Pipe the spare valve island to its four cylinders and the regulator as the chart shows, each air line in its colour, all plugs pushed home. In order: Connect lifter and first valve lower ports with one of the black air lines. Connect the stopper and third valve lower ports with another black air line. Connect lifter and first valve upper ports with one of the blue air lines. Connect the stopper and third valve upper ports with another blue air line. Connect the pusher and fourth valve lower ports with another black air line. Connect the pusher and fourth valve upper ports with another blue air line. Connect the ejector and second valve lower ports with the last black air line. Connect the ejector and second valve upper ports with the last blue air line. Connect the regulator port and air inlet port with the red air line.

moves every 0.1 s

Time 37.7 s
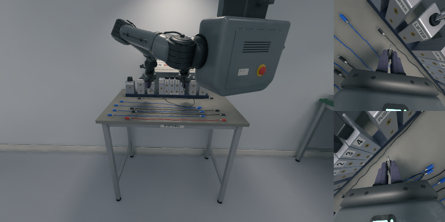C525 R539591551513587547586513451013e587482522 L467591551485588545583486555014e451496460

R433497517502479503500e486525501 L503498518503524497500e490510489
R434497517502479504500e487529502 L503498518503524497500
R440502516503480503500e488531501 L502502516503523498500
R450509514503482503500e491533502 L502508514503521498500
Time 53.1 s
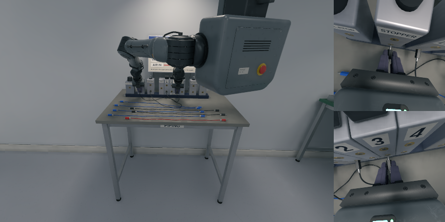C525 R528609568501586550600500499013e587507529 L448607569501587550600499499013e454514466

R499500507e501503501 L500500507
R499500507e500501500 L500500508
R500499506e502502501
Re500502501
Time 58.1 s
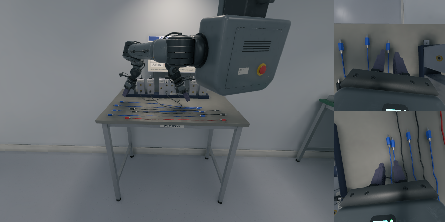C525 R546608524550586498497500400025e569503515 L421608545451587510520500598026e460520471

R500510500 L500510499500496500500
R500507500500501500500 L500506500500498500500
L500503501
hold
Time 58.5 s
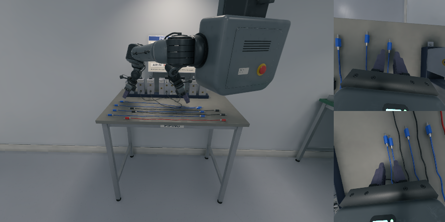C525 R546611524550586496492500400025e569506515 L421612545450586508515500599026e462522472

hold
R499500500 L500500500
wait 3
R500500501
hold
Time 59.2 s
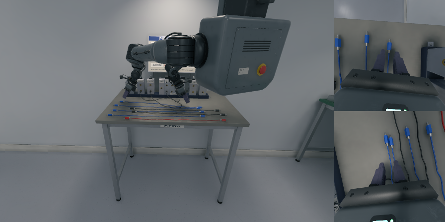C525 R546611525550586496493500400025e569506515 L421612545450586508516500599026e462522472

hold
hold
L495504501
L490510502
L487515502
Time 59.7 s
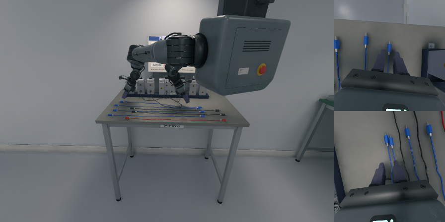C525 R546611525550586496493500400025e569506515 L418614545450586508515500599026e464524473

L486517503
L489516502
L495514500
L498510500
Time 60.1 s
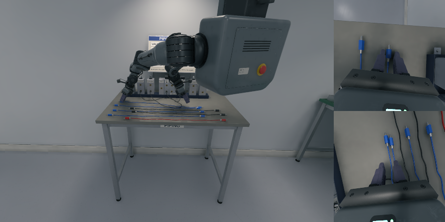C525 R546611525550586496493500400025e569506515 L414621546451587508516500599026e471532477

L499507500
hold
hold
L501502500500500500474
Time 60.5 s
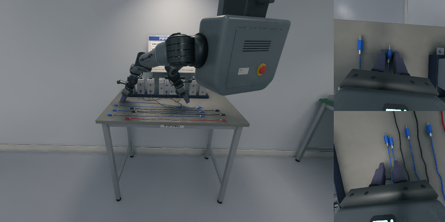C525 R546611525550586496493500400025e569506515 L414622546450586508515500599026e473533477

hold
hold
hold
hold
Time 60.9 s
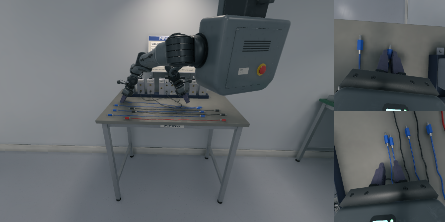C525 R546611525550586496493500400025e569506515 L414622546450586508515500599014e473533477

L500502500
hold
hold
L500498500
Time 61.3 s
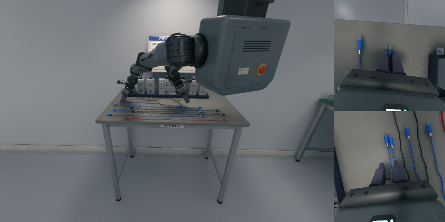C525 R546611525550586496493500400025e569506515 L414622546450586508515500599014e473533477

L500492500
R500500500 L499482500
L496473500500501500500
L492469500500502499500
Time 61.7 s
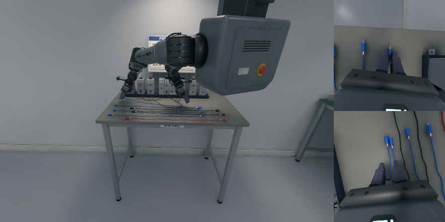C525 R546611525550586496493500400025e569506515 L413613546450586509517500599014e467527475

L487470500500503499500
L481478500500505500500
L477487500500506500500
L480495500500505500500
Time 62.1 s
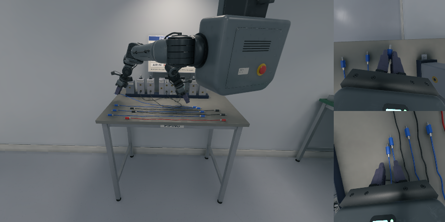C525 R546611525550586496493500400025e569506515 L405605546452587512523500597014e462521472

L487498501
L494500501500501501500
hold
hold
hold
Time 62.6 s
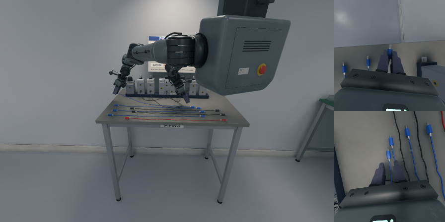C525 R546611525550586496493500400025e569506515 L402605547451586513525500597014e463522473

hold
hold
R505504500500501500496
R511508500500502500500
R518512500500503501500
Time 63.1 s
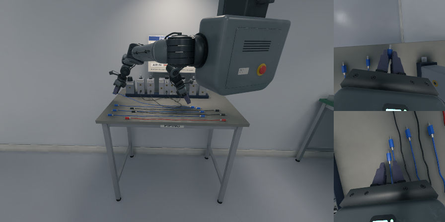C525 R549614524550586495491500400021e571507517 L402605547451586513525500597014e463522473

R521514500500504501500
R517514500500503500500
R509513499
R504510500
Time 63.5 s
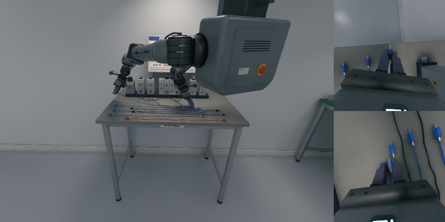C525 R555620524549587494487500401021e576510522 L402605546451586513525500597014e463522473

R502507501500501500500
hold
R500501500
R500500499500500500479
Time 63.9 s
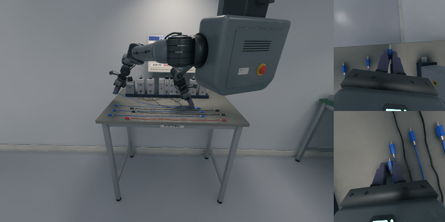C525 R556621524549587493487500401021e576511522 L402605547451586513525500597014e463522473

hold
R500500500
hold
hold
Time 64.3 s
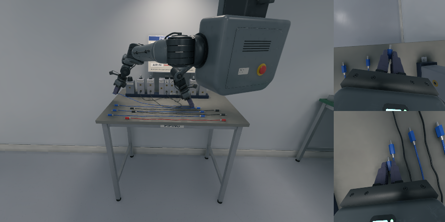C525 R556621524549587493487500401014e576511522 L402605547451586513525500597014e463522473

hold
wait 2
R499495500500499500500 L501500500500501499500
R499488500500498500500 L501498500
R498476501501494501500 L502492501501505499500
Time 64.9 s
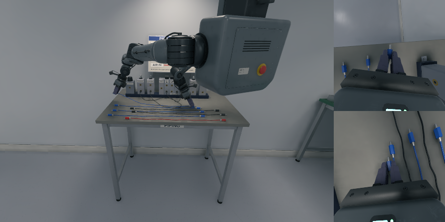C525 R555619524549587494488500401013e576509522 L402604546452587513526500596014e462522473

R497464502501488501500 L503486501501510499500
R495455502501481501500e502458495 L503478501502515498500
R494452503502477502500e502453491 L507474502502518497500
R489456507503475502500e502456488 L514475503502520497500e478475472
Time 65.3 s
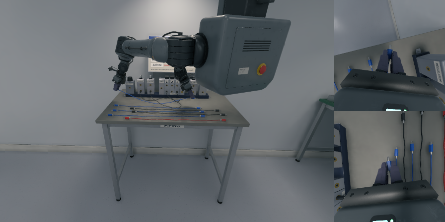C525 R553600525546588509515503401013e578492520 L404596547458587525546497589014e451512462

R483465512503474502500e498466485 L523480506503521497500
R474480518503474502500e492479484 L535488508503521497500
R466492524503474502500 L545495510502521497500
R462497528503473503500 L551498512502521497500
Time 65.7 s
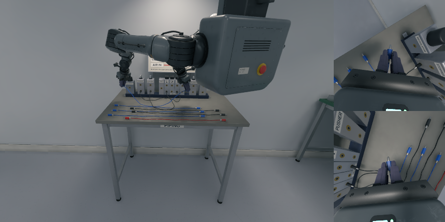C525 R543590533536588530552508415013e575482514 L419590550472588539571492570014e444506453

R460499530503473503500e495506498 L553499512502521496500
R459500529503474503500e499515506 L555500511502521496500
R459501529503474503500e501516508 L555500512502521497500
R459500529503473503500e504517511 L555500511503520497500
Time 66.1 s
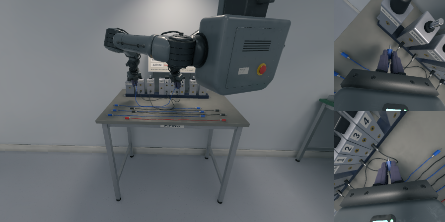C525 R525590546517588544581513443013e573486514 L443590555490587548589486543014e443505452

R460500528503473504500e508519515 L554500511503520497500
R463503527503474504500e510520516 L549503511502521497500
R467505526503474504500e511519516 L544506512502521497500
R476508522503477503500e514517516 L530509512502518497500
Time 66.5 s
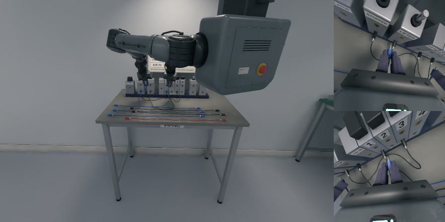C525 R509591558494586550596518480013e577494520 L465591560510586551597481513014e445506455

R487510518502482503500e515515516 L517511512502514497500
R495508513501489502500e513510512 L507509510501508498500
R499505509501495501500e507505506 L502504508500503500500
R499502506 L500501506500501500500
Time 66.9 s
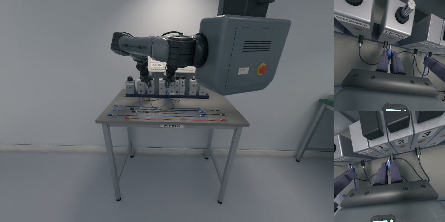C525 R505594564483585550598521499013e582499524 L470594564519585550598479499014e449509459

R500501504 L499501504
hold
hold
hold
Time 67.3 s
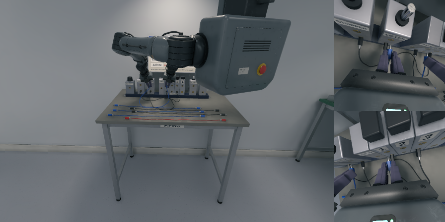C525 R505594565483585550598521499013e582499525 L470595565519585550598479499014e449509460

R500500505 L499500505
R500500510 L499500510
R500500511 L500500510
R500500508e503506503 L500501508
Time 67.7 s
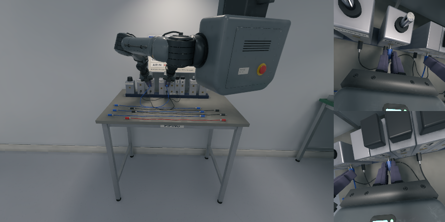C525 R505594569483585550598521499013e582500525 L470595569519585550598478499014e451510463

R500501506e505508504 L500501507
R500500508e503505502 L500499507
R500500506500500500500e501503501 L499499506
hold
